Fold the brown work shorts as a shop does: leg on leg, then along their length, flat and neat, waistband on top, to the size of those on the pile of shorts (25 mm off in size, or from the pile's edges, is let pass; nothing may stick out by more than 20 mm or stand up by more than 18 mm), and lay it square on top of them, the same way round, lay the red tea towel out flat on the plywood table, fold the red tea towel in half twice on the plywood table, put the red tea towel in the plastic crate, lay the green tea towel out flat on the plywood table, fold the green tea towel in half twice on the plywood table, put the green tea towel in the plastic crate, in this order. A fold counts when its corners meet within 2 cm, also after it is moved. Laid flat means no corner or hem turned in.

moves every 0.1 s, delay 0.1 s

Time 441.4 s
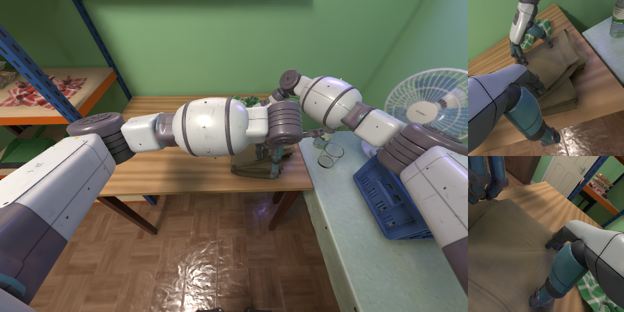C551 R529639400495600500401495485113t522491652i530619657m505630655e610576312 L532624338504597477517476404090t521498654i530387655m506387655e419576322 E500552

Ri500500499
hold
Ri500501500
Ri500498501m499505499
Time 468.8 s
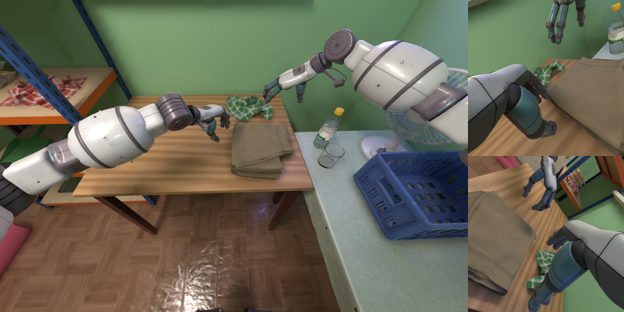C551 R553602407499594534400498502119t522486652i530629653m506631654e637560297 L488622378520597512458519411055t522480653i530405654m505404654e368584287 E500552

L517503510495486506500e532503527
L517503510494486507500
L517503510494486507500
L517505509495487506500
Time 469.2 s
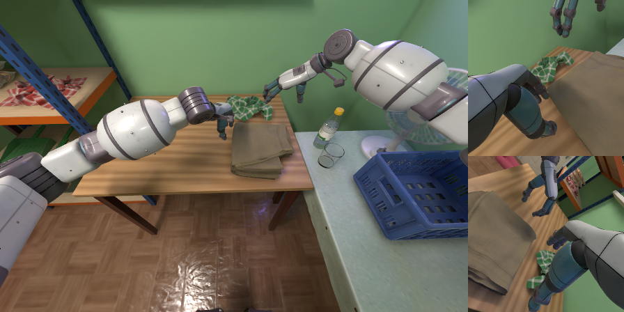C551 R553602407499594534400498502119t522486652i530629653m506631654e637560297 L494623382511599507476509403055t522480653i530405654m505404654e380586297 E500552

L516509509496487505500
L515516508497488505500
L514520507498490504500
L511519506498493503500
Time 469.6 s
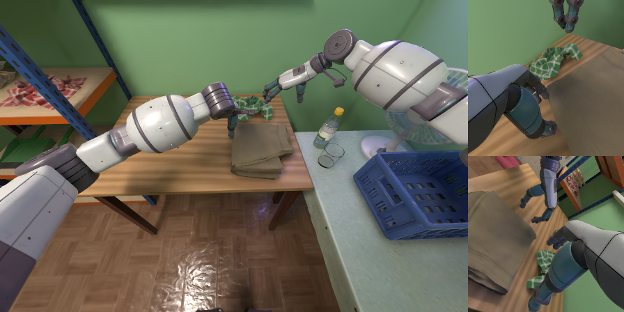C551 R553602407499594534400498502119t522486652i530629653m506631654e637560297 L500626385503600502493502400055t522480653i530405654m505404654e394589306 E500552

L507514504499496502500
L504507502500498501500
hold
hold
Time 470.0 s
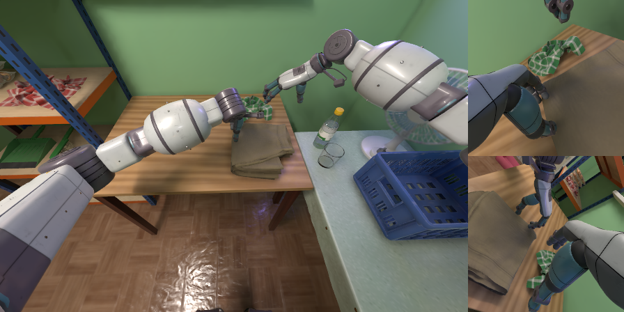C551 R553602407499594534400498502119t522486652i530629653m506631654e637560297 L503632387500600500501500400055t522480653i530405654m505404654e400591308 E500552

hold
L500503500
L500508500
L500513500
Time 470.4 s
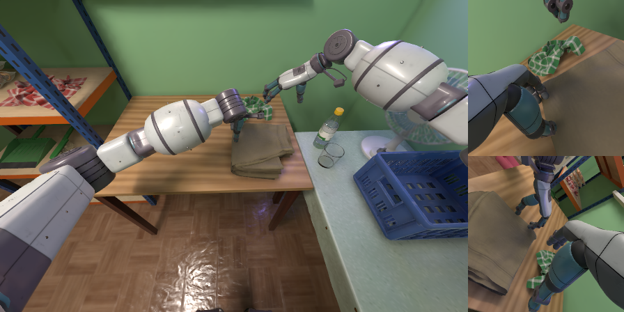C551 R553602407499594534400498502119t522486652i530629653m506631654e637560297 L504633387500600500501500400055t522480653i530405654m505404654e400592308 E500552

L500514500
L500514500
L500514500
L500515499
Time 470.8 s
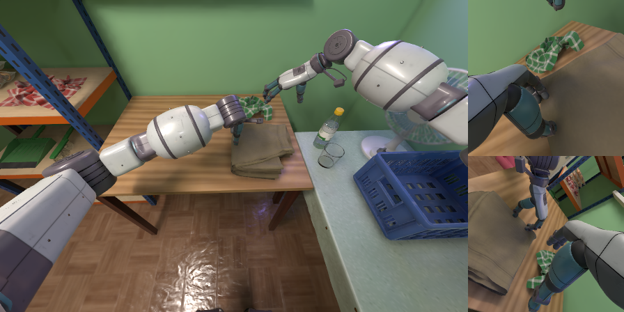C551 R553602407499594534400498502119t522486652i530629653m506631654e637560297 L504638387500600500501500400054t521480653i530405654m506405654e401594306 E500552

L500516499i500499501m500499501
L500514500i500499501
L500512500t500500501
L499510500m501499501
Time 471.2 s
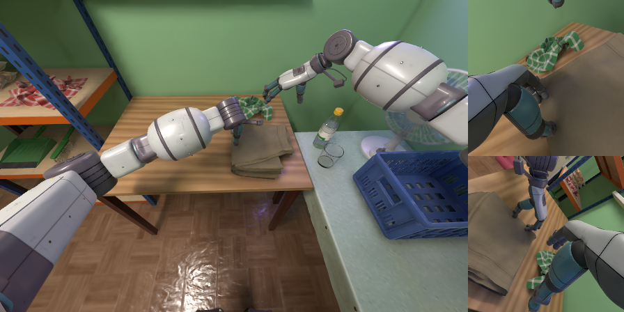C551 R554601407499594534400498502119t522486652i530629653m506631654e637561298 L504639388501600501501501400055t521480653i529405654m505405654e401595307 E500552

L499509500
Lt501500500m500498500
L500509500i501498501
L500508500
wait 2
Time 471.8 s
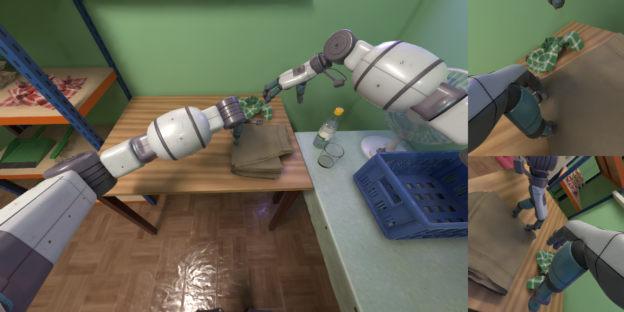C551 R553601407499594534400498502119t522486652i530629653m506631654e637561297 L504638387500600501501501400055t521480653i530405655m506404654e401595306 E500552

L500500500
L500491500
L500482500
L501476500m500501500
L503479498498501500500i500500499
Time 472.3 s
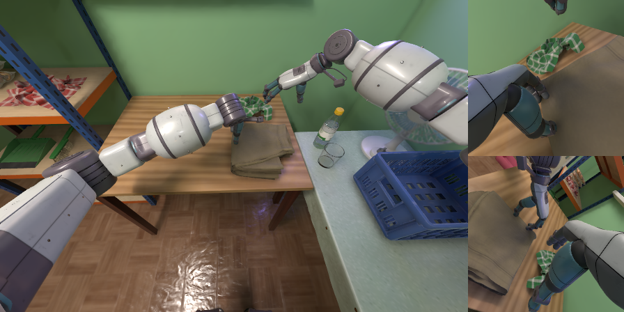C551 R553602407499594534400498502119t522486652i530629653m506631654e637560297 L503635387500600500501500400056t522480653i530404655m506403655e401594306 E500552

L507486496497501500500e505491508
L513491492497502500500i499501500
L519493489497502501500
L525494486497502501500
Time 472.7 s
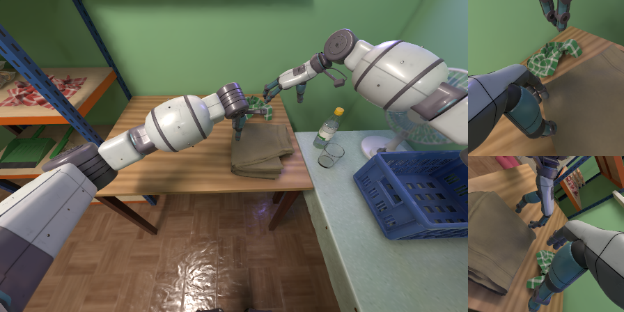C551 R553601407499594534400498502119t522486652i530629653m506631654e637560297 L506628385500600497499497400056t522480653i530404655m506404655e402591309 E500552

L529494483497501500500
L532496481497501500500
L535496480497502500500e526500509
L536498480496502500500e528499509
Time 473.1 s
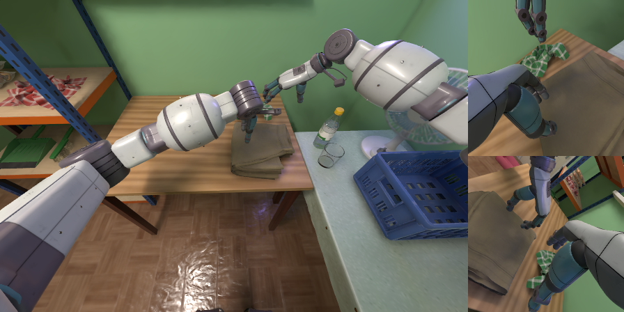C551 R553601407499594534400498502119t522486652i530629653m506631654e637560297 L517626378500600493497493400055t522480653i529404655m506404655e411592312 E500552

L536498481496502500500e529500508
L535500481497502500500e529503507
L533499483497502501500e529502506
L532500486497501500500e529501506
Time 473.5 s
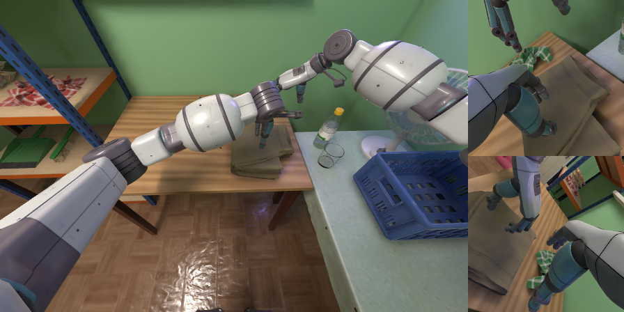C551 R553602407499594534400498502119t522486652i530629653m506631654e637560297 L532625370499599489494489401055t522480653i529404655m506404655e422592316 E500552

L533500488497501500500
L534503487496502500500
L535503488496502500500
R500500500 L533505489496501500500
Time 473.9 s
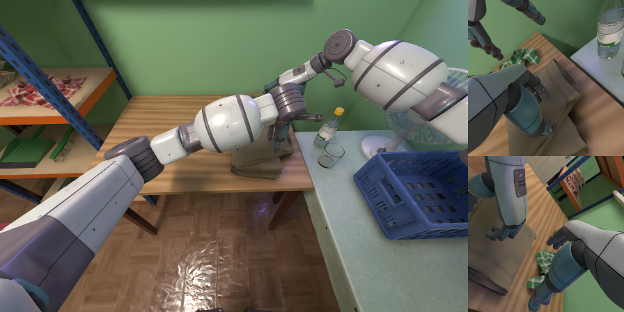C551 R553602407499594534400498502119t522486652i530629653m506631654e637560297 L545625364498599484493484402055t522480653i529404655m506404655e434592318 E500552

L529506490497501501500
L521508492498501500500
L513510495498501500500e510501499
L506513498
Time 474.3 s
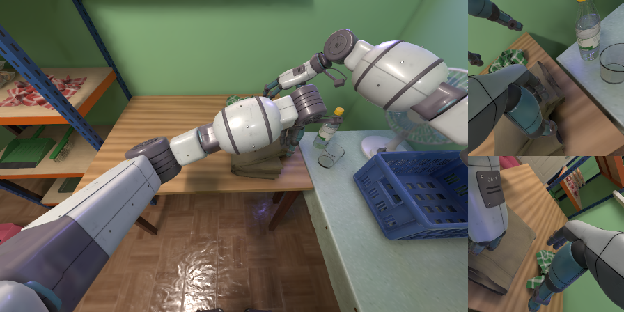C551 R553602407499594534400498502119t522486652i530629653m506631654e637560297 L557627360497598479491479403055t522480653i529404655m506404655e446594318 E500552

L503512499
L501509499
L500503500
hold
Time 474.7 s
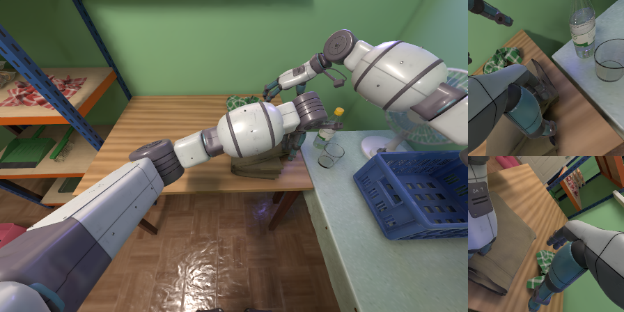C551 R553602407499594534400498502119t522486652i530629653m506631654e637561297 L559632359497598478491478403055t522480653i529404655m506404655e447595317 E500552

hold
L500501500
L500506499
L500510499
L500513499
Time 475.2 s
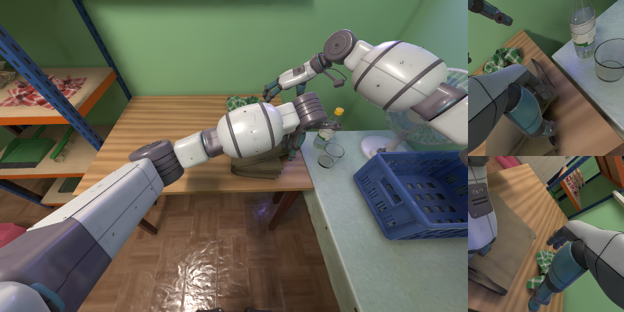C551 R553602407499594534400498502119t522486652i530629653m506631654e637561297 L559633359497598478491478403055t522480653i529404655m506404655e447596317 E500552

L500512499
L499513499
L499513499i501500499
hold
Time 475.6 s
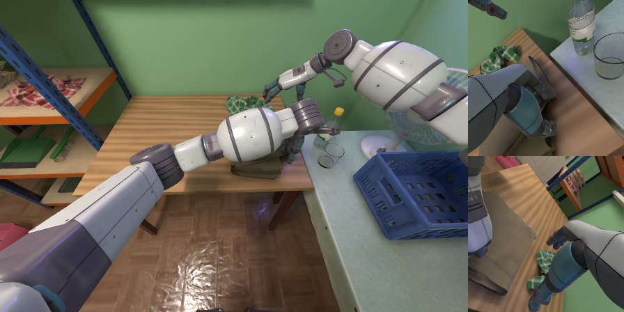C551 R553602407499594534400498502119t522486652i530629653m506631654e637561297 L559637359498598479490479403055t522480653i529405655m506404654e447598316 E500552

hold
L500508498
L500507498
L500506498i500498501m500498501
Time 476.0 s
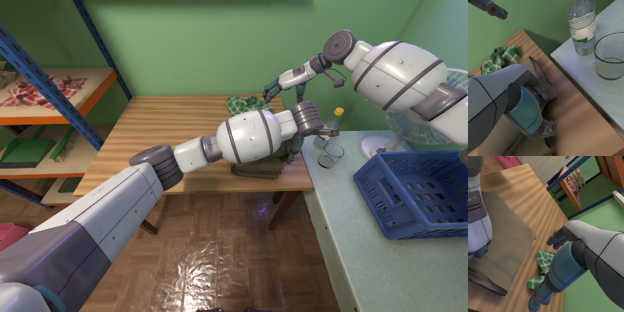C551 R553602407499594534400498502119t522486652i530629653m506631654e637561297 L559637360498598481491480402054t522480653i530405654m506405654e446598316 E500552

L499505498
Li500498502
hold
L500506499
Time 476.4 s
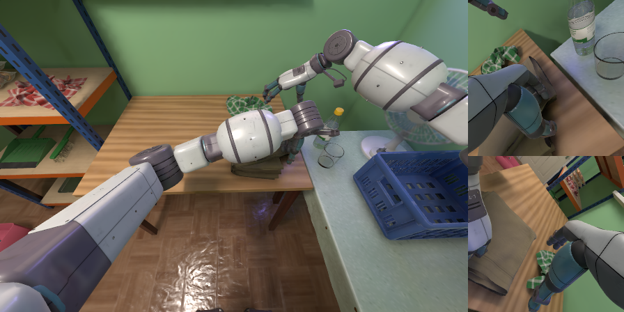C551 R553602407499594534400498502119t522486652i530629653m506631654e637561297 L559637359498598480490480402055t522480653i530404654m506404655e446598316 E500552

hold
hold
L500497499
L500488499
L500479499498501500500i501499500
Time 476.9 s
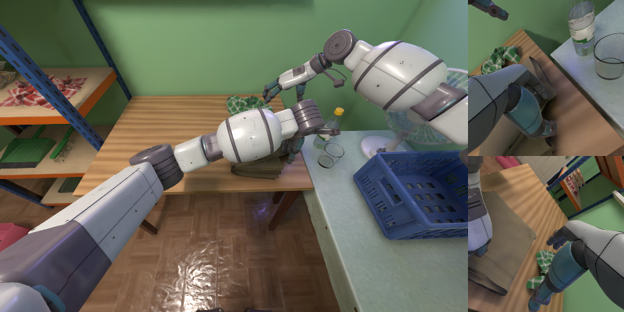C551 R553602407499594534400498502119t522486652i530629653m506631654e637561297 L559635359498598480491479403056t522480653i530403656m506403655e446598316 E500552

L499474499500502500500i500500499m500501499
L494476498502504500500i500501499
L488481498503506500500
L479486497503507499500e473494502
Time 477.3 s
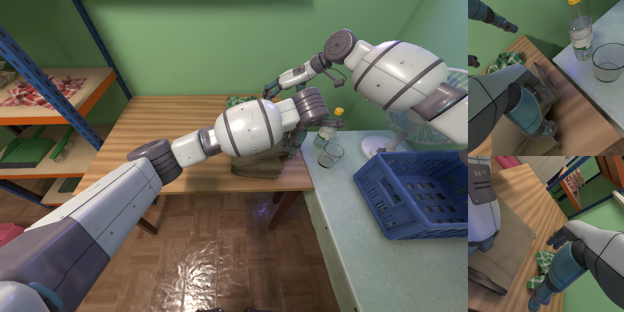C551 R553602407499594534400498502119t522486652i530629653m506631654e637560297 L557626358497598481487481403055t522480653i530404655m506404654e446595317 E500552

L473488495503507499500e466495500
L465491494503507499500e459497497
L461491493503507499500e456499494
L457492493503507499500e452499491
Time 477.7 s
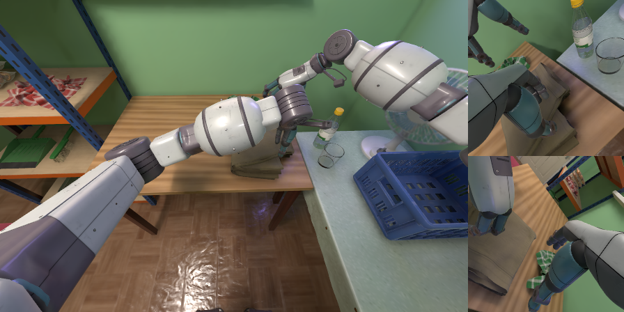C551 R553602407499594534400498502119t522486652i530629653m506631654e637560297 L546622356497599486477486404055t522480653i530404655m506404654e433593317 E500552

L456493493503507499500e450498489
L455495494503507499500e450497486
L456495494503507499500e451496484
L459495495503507499500e453495483
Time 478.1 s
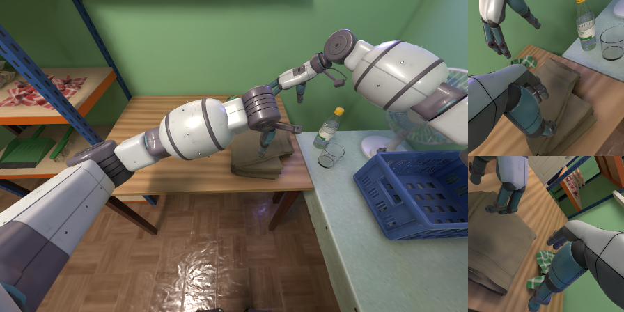C551 R553602407499594534400498502119t522486652i530629653m506631654e637561297 L528619354497600492467492406055t522480653i530404655m506404654e413592313 E500552

L461496496503507499500
L463497496503506499500
L464497497504506498500
L464498497504506498500
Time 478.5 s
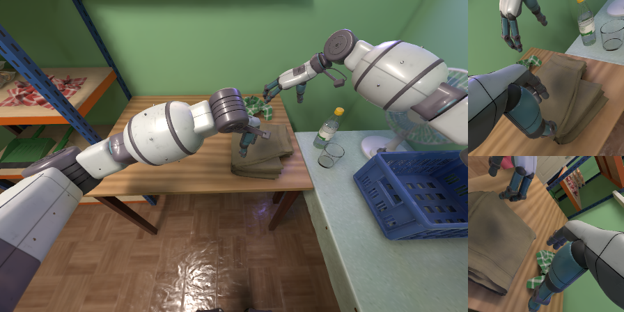C551 R553602407499594534400498502119t522486652i530629653m506631654e637560297 L512617352499600498458497409055t522480653i530404655m506404654e394590305 E500552

L464498498504506498500e458491475
L464497498504505498500e458489474
L464497498504505497500
L464498497503506497500
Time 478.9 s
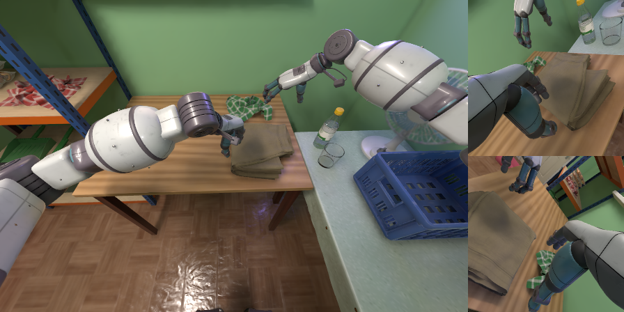C551 R553602407499594534400498502119t522486652i530629653m506631654e637560297 L498616352502600504451505413055t522480653i530404655m506404654e377587294 E500552

L464499498503506498500
L466499499504505498500
L470500499504505498500
L476500499503504498500
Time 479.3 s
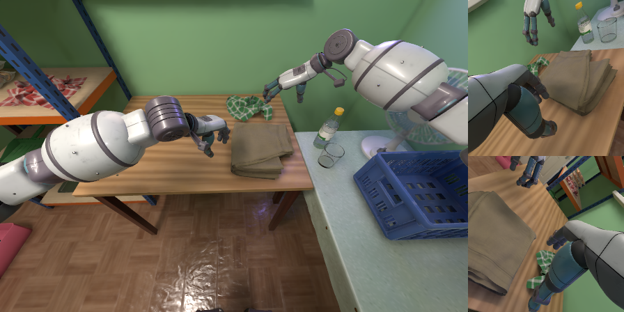C551 R553601407499594534400498502119t522486652i530629653m506631654e637560297 L484615351506599510445511418055t522480653i530404655m506404654e362583281 E500552

L483500500
L491500501500501499500
hold
hold
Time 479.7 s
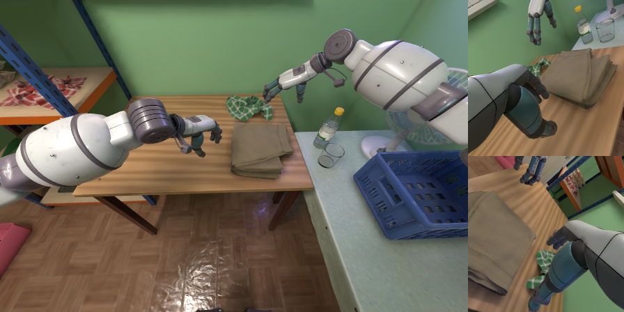C551 R553601407499594534400498502119t522486652i530629653m506631654e637560297 L478615351508599511442514420055t522480653i530404655m506404654e355580274 E500552

hold
R499496495500504501500t500504501i500494501m500498500 L498497499500499501500
R498492489499507503500t500507501i500491501m500494500 L495493498500498501500e497493500
R497487483498511504500t500510501i500489501m500491500 L493488497500497500500e495490499
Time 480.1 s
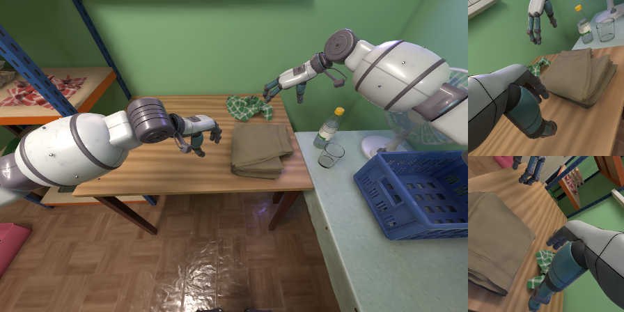C551 R553601406499594534400497506119t522488652i530625654m506629654e638560296 L477614351507599511443513419055t522480653i530404655m506404654e355580274 E500552

R496485479498514505500t500511501i500490500m500490500 L492485497500496500500
R495483478498515505500t500510501i500490500m500490500 L492485497499496500500
R495484478498515505500i500490500m500490500e517489482 L491485497499496501500
R495485479497515505500t499503498i500489500m500489500 L491486498499496501500
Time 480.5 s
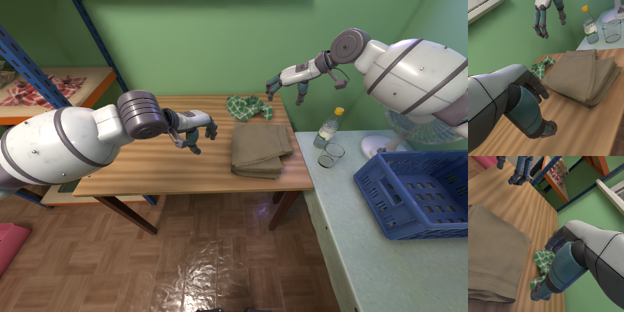C551 R551594397499595531403491525092t522502654i529611654m506616654e644558290 L474609350507599511447513416055t522480653i530404655m506404654e353576273 E500552

R495486478497516505500t499505499i500489500m500489500 L491486498499495501500
R495488478497516505500t500508500i500489500m500489500 L492487497499495500500
R494489479498515505500t500510500i500495500m500489500 L492486497499496500500
R494490479497515505500t500511500i500497500m500495500 L492487498500496501500
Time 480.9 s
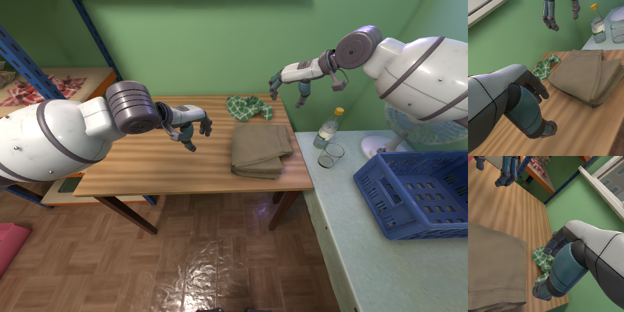C551 R550589388500596528412487546071t521508653i529598655m506602654e650555284 L470603349505599510453511413055t522480653i530404655m506404654e351573273 E500552

R494491479497516505500t500510500m500495500 L492487499500496501500
R495493480498516504500t500506500i500493500 L493488498499496500500
R494495480498516504500t500499500i500499500m500499500 L492488498499497500500
R493496480497516503500t500501500m500499500 L492489498499497500500
